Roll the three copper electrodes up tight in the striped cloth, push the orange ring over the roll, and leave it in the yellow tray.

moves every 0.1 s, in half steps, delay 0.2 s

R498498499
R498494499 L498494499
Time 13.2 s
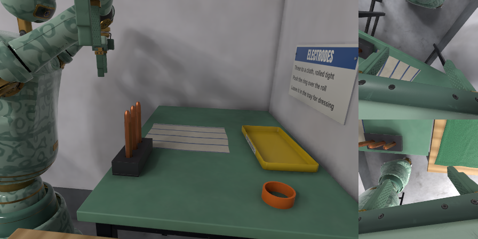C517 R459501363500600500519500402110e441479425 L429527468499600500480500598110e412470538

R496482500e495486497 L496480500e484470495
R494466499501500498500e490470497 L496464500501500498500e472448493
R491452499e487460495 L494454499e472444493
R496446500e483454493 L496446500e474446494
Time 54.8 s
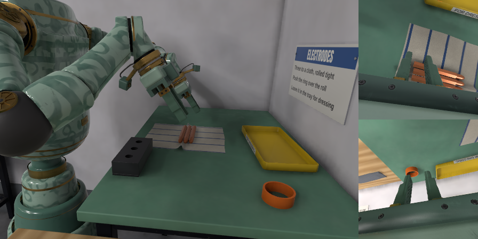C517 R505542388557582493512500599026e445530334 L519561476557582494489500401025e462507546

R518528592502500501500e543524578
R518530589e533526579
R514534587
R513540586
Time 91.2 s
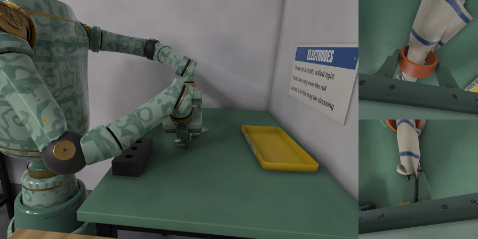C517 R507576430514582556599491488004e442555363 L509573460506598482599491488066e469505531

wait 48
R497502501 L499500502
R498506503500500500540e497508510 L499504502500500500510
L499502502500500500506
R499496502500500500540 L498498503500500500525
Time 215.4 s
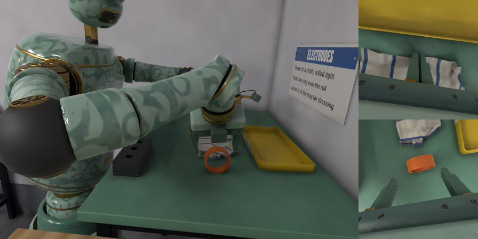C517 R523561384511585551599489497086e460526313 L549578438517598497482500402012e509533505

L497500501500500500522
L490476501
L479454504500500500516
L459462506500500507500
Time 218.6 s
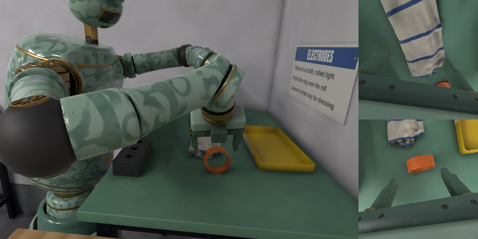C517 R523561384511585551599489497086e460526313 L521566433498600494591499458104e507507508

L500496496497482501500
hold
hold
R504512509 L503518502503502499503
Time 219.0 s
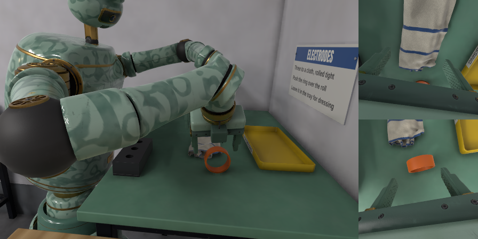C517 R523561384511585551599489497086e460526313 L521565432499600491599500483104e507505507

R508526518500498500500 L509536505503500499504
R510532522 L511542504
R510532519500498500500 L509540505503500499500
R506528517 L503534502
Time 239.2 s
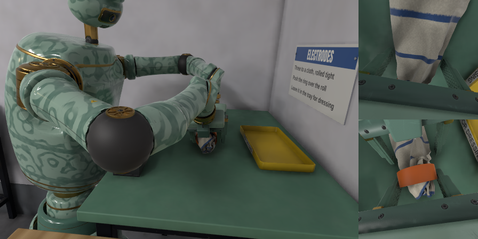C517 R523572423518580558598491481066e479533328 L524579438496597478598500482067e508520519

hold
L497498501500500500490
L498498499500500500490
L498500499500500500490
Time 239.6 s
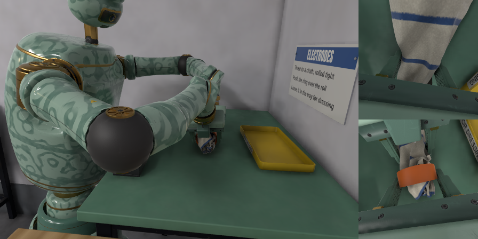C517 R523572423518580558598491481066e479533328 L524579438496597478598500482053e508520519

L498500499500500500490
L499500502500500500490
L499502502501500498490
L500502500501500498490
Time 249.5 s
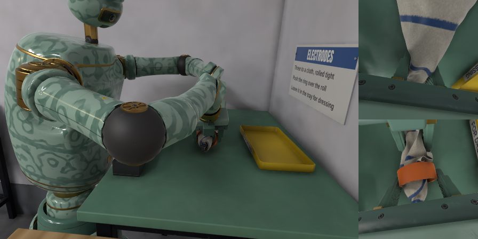C517 R524573426510583555600491496066e483532333 L524575438495595468598499482029e506521525

R497496501501506498500 L498504499
R498498499500506500500 L498502499503500499500
R497498501502506501500 L499502502
R496498500500506500500 L499506502503500499500
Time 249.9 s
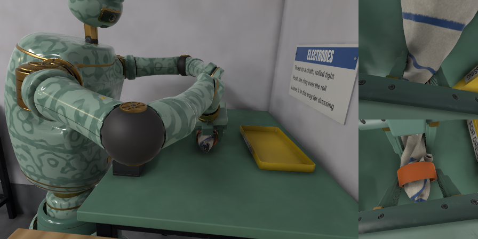C517 R524572426512583555599491491066e483532332 L524576438494595470598500482040e507521524

L499510502505500499500
L500510500505500499500
L500508500504500498500
L500508500504500498490
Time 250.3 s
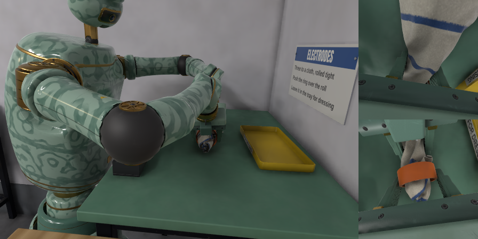C517 R524573426514583554599491489066e483531332 L524578438495596473598500482041e507521522

hold
hold
L500500500500498500500
L500500500500498500490
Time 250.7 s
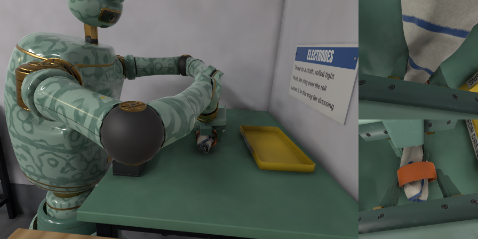C517 R524573426514583554599491488066e483531332 L524579438495597475598500482037e507521522

L500500500500500500490
L500500500500500500490
hold
hold
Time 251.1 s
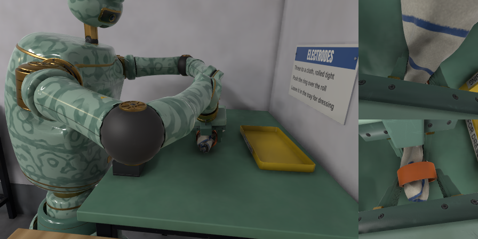C517 R524573426514583554599491488066e483531332 L524579438495597475598500482036e507521521

hold
hold
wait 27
L500498500496498500500
L501494503493498500500
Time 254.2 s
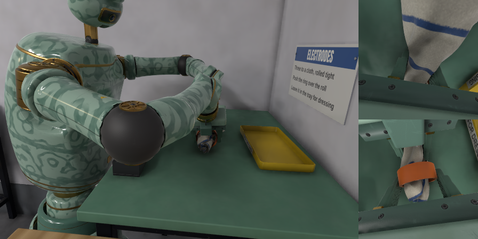C517 R524573426514583554599491488066e483531332 L524579438495597475598500482036e507521521

L501492503490500501500
L500492500490500501500
hold
hold
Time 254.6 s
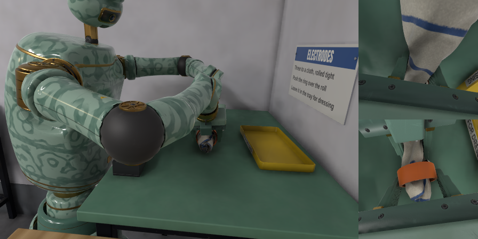C517 R524572426514583554599491489066e483531332 L524578439495595470598500482036e507522524

hold
hold
hold
hold
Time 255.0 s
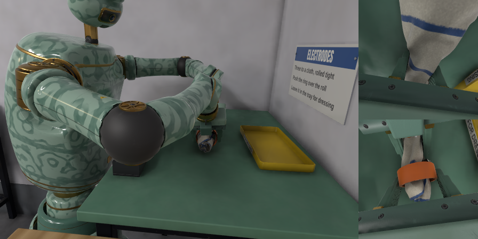C517 R524573426514583554599491489066e483531332 L524578438495595468598500482035e506522525

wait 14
R498498503502502501500
R499500506
R501500510500502500500
R501500514498504499500
R500500516498504499500
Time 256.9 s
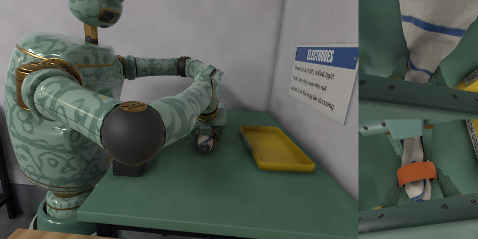C517 R524573427514583554599491487066e483532333 L524578439495595468598500483035e506523525

R501498514500504500500
R500498516 L498496499500500500490
R501498514500502500500
hold
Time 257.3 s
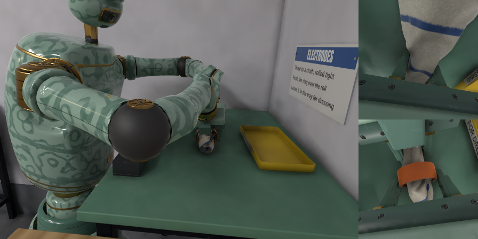C517 R524573430516584553598491484066e486531336 L525578439495595468598500483034e506522525

R500496504
hold
hold
hold
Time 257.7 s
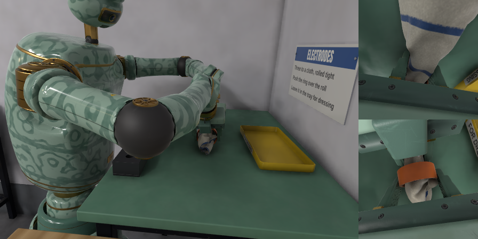C517 R525574431516584552598491484066e486531337 L525578439495595469598500483034e506522525

hold
hold
hold
hold
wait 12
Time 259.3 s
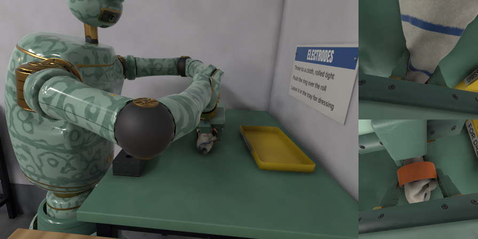C517 R525574431516584552598491484066e486531337 L524578439494595469598500483034e506522525

hold
hold
hold
hold
hold
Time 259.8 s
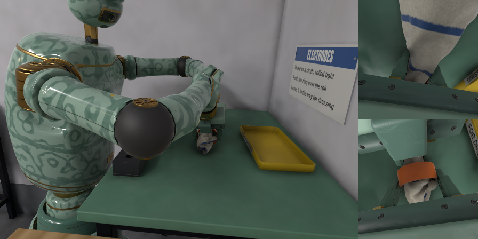C517 R525574431516584552598491484066e486531337 L524578439495595469598500483034e506522525

hold
hold
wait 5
R498494499 L499500502500500500511
R498494499500502500500 L498502503503500499512
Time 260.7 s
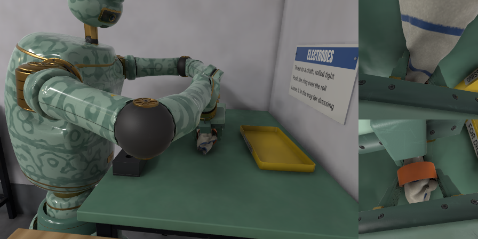C517 R525574431516584552598491484066e486531337 L524578439495595468598500483034e506522525

R497494501 L499504506505500499500
R497494501 L501504510
R498492499501502498500 L502504520505500499500
L503502530507500500500
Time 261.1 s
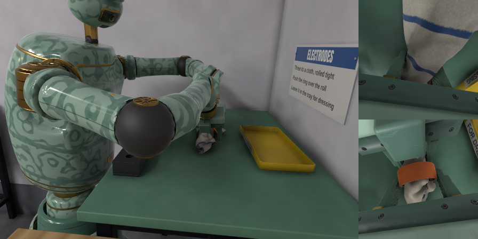C517 R525573431516584552598491483066e487531337 L525579440495595471598500483046e506522525

L502502532507500500500
L504502533508500498500
L504502533508500498500
L503502527507500500490
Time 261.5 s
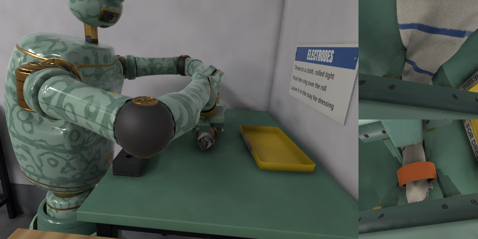C517 R525573431517584552598491482066e486531337 L526580447496597476598500483046e505521528

L502500517504500500490
L502500508503500499497
hold
L498500499500500500490
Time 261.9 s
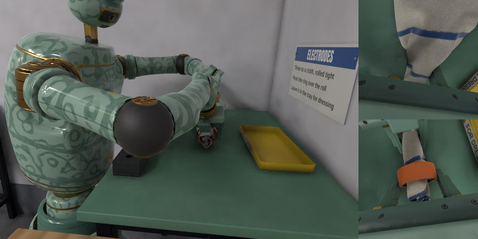C517 R525573431517584552598491482066e486531337 L527580451496598480598500482035e505520529

L498500499498500499490
L498500499498500499490
hold
hold
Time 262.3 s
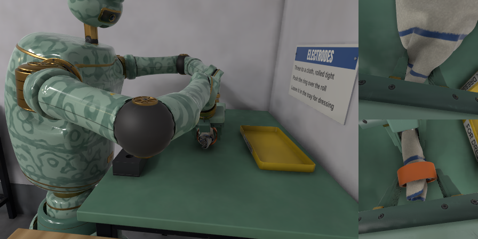C517 R525573431517584552598491482066e486531337 L526580450496598479598500482034e505520530

hold
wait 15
L500500500501500498500
hold
hold
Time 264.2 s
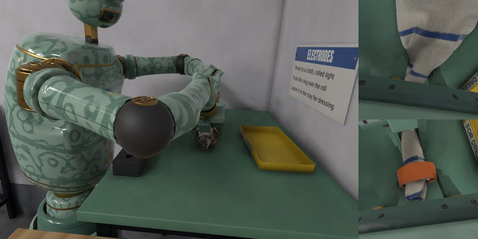C517 R525573431517584552598491482066e486531337 L527580450496598479598500482034e505520530

hold
L498496499497500501500
L498490499
L499486502496500500500
L499484502496500500500
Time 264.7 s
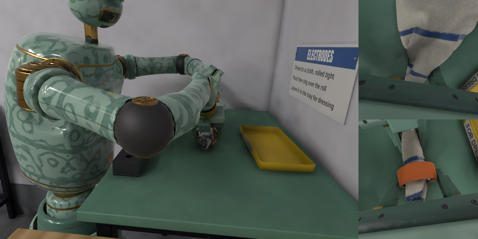C517 R525573431517584552598491482066e486531337 L526580450496598479598500482034e505520530

hold
L500492500498500499500
hold
hold
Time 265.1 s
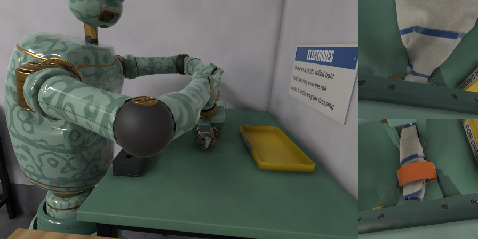C517 R525573431517584552598491482066e486530336 L527578450496597477598500482034e504520531

R497498501
R497500505500502500500
R496502511500506500500
R497502517500506500500
R501500519
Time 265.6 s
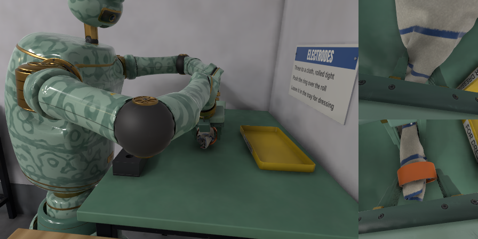C517 R524573432518584552598491481066e487530337 L527578450496597476598500482034e504520531

R502500520
R501500522
R503500523500498500500
R503500523
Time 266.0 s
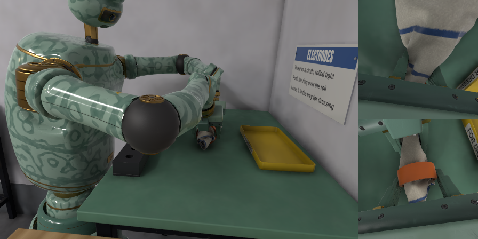C517 R525573436519584552597491479066e489531341 L527578450496597476598500482034e504520531

R503500523
R503500523
R502498517
hold
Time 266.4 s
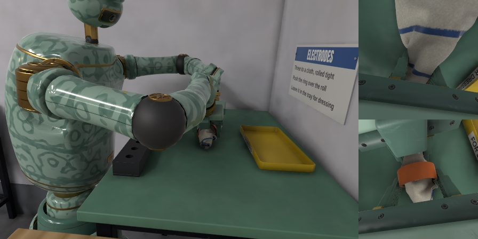C517 R526574441518584552598491480066e492531346 L527578450496597476598500482034e504520531

hold
hold
hold
R497490501503498499500 L497490501502500501500
R498478499505498499500 L497482501503500499500
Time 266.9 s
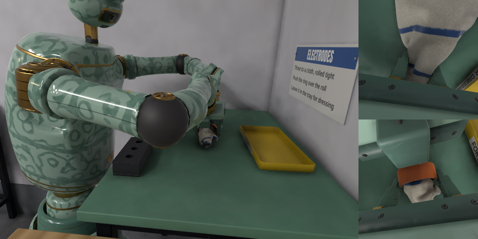C517 R526574443518584552598491480066e492531347 L527578451496597476598500482034e504520531

R501466498507500500500 L500466500505500499500
R503460499508500498500 L503456499508500498500
R505460499 L506452497506500497500
R508464498504498498500e499478497 L509454496
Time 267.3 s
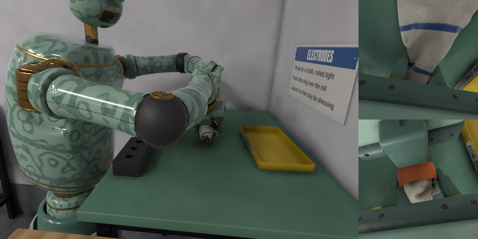C517 R527569443519582555598491480066e492529345 L527574451496598480598500482034e504516529

R512468495 L514460496502498497500
R518472492502498497500 L518468492
R536478482501498494500 L537474480501496494500
R557484470501496491500 L555482469499496490500
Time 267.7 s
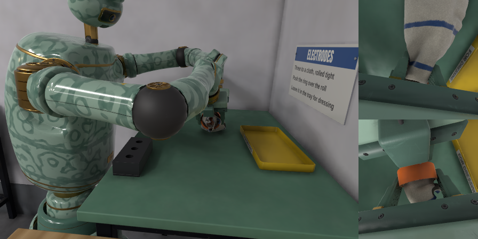C517 R530561442519580557598490481066e491525344 L530566450498598483599499483034e505510526

R566488467501496491500 L565486464497496489500
R567492465501496491500 L567490465498494492500
R567492465499496490500 L567490465498494492500
R568494466499496490500 L567490465497496489500
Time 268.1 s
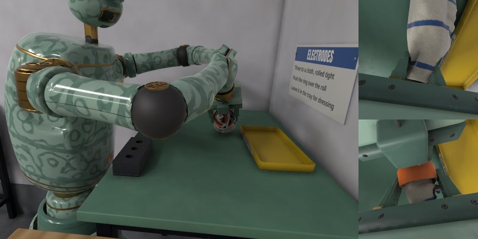C517 R542558435522579558597485484066e491527344 L543563443505598482599493486034e507511515

R568494466499496490500 L568490466497496489500
R567496468499496490500 L567492468499494490500
R559498479499496490500 L557494478499496490500
R550500490500498493500 L550496490498498492500
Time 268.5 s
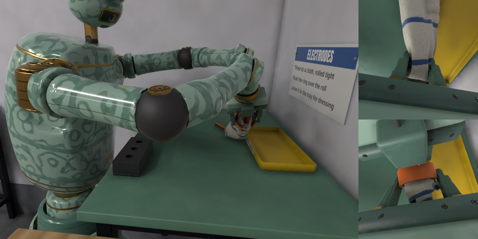C517 R558557427525578558597478488066e493528347 L558562435511598482599487490034e509513501

R548502498501498494500 L546498497499498495500
R545504498501498494500 L543500497499498495500
R526502499 L527500497
R506500501 L512498500499500495490
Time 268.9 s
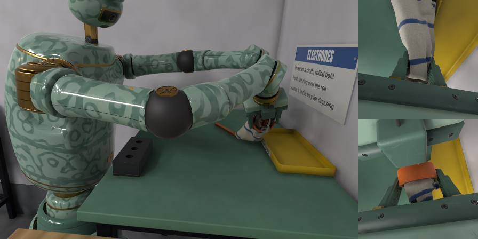C517 R569558425527577559596474491066e496529354 L569562433515597482598483492035e508516490

L505496503501500494490
R498498503500500500500 L503496502500500496490
hold
R499498502
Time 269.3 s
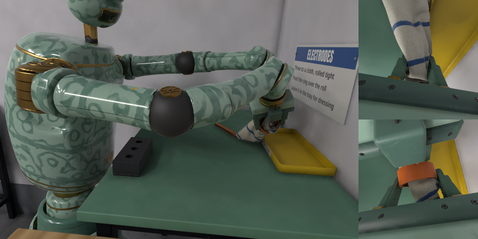C517 R572558425528576558596473490066e496529355 L571562433516597482598483493036e508516489

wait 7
L504498500
hold
hold
hold
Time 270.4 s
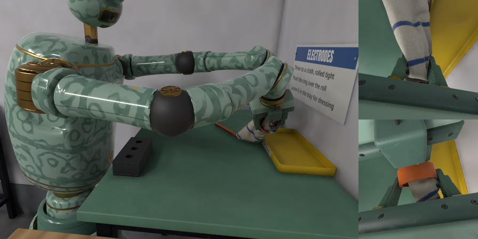C517 R572558425528577558596473490066e496529355 L571562433516597482598483494036e508516489

hold
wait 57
R489496498 L493496496500502496500
R478496494502502501500 L482494494499504497500
R472494493501502503500 L477494491e503490523
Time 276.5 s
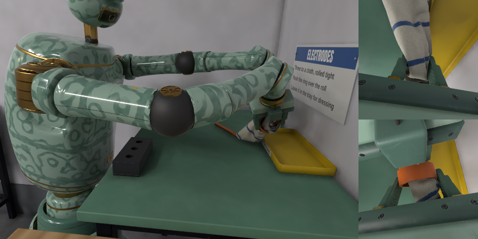C517 R572558425528577558596473490066e496529355 L571562433516597482598483494036e508516489

R469496494501502503500 L473494491500504500500e501486519
R465496493502502504500 L464494491501504503500
R457498491501502505500e483492465 L458496489500504504490
R455496490500502507500 L453496489499504506500
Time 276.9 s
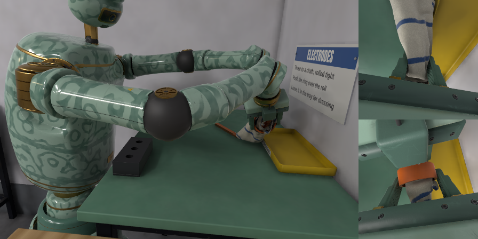C517 R566558423528577557596474488066e493530348 L566562431515597482598483491034e508514494

R454496492502502508500 L450496490499502506500
R454498492503502506500 L450496490499502506500
R453498493501502505500 L450498490500504507500
R455498494500502507500 L453498493500504507500
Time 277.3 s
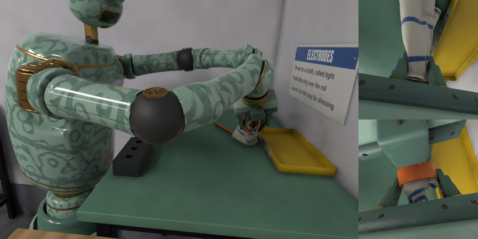C517 R556558421526578557597479486066e489528340 L557562429511598481598487489033e508512498

R458498496500502507500 L455498494500502507500
R459500499501502505500 L455498497500502507500
R457500498503502506500 L455498497500504504500
R457498498503502506500 L455498497500504504500
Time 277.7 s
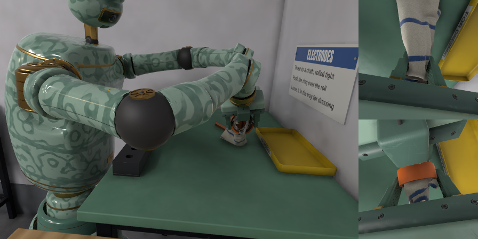C517 R547558419524579557597483483066e485527335 L547562427506598482599492486033e508511500

R458498501501502505500 L455496497500504507500
R458500501501502505500 L457498498500504507500
R461500500501502505500 L459498499499502506500
R474498501 L472498500
